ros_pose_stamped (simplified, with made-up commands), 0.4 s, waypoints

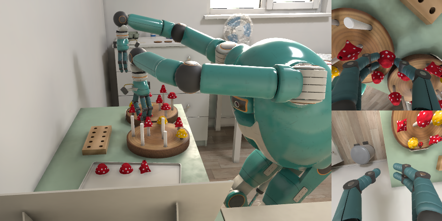R 506 -526 203, -1 0 -100, 29 96 0, 28, tips 0 -23 146, 12 22 146, -12 22 146. L 494 -175 89, 0 1 -100, 33 -94 -1, 31, tips 0 25 146, 12 -23 147, -12 -24 147. Base. Camera 677 874 528, -24 -90 -37, -96 27 -1
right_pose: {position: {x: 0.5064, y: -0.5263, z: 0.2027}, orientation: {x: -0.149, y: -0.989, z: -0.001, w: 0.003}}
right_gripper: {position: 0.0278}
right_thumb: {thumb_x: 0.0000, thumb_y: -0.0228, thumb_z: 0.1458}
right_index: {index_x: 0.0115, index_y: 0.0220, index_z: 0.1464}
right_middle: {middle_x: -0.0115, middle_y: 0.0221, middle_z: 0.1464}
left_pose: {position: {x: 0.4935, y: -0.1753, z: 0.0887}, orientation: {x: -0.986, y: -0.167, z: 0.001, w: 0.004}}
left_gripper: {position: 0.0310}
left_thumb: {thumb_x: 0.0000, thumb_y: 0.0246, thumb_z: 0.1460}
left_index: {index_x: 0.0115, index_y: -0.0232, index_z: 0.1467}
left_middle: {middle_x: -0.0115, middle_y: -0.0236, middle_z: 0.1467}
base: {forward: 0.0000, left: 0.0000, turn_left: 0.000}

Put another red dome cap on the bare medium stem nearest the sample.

right_pose: {position: {x: 0.5062, y: -0.5265, z: 0.2031}, orientation: {x: -0.147, y: -0.989, z: -0.002, w: 0.003}}
right_gripper: {position: 0.0287}
right_thumb: {thumb_x: 0.0000, thumb_y: -0.0235, thumb_z: 0.1457}
right_index: {index_x: 0.0115, index_y: 0.0223, index_z: 0.1464}
right_middle: {middle_x: -0.0115, middle_y: 0.0226, middle_z: 0.1471}
left_pose: {position: {x: 0.4937, y: -0.1751, z: 0.0880}, orientation: {x: -0.987, y: -0.162, z: 0.001, w: -0.001}}
left_gripper: {position: 0.0409}
left_thumb: {thumb_x: 0.0000, thumb_y: 0.0305, thumb_z: 0.1458}
left_index: {index_x: 0.0115, index_y: -0.0286, index_z: 0.1467}
left_middle: {middle_x: -0.0115, middle_y: -0.0289, middle_z: 0.1467}
base: {forward: -0.0001, left: 0.0001, turn_left: 0.000}
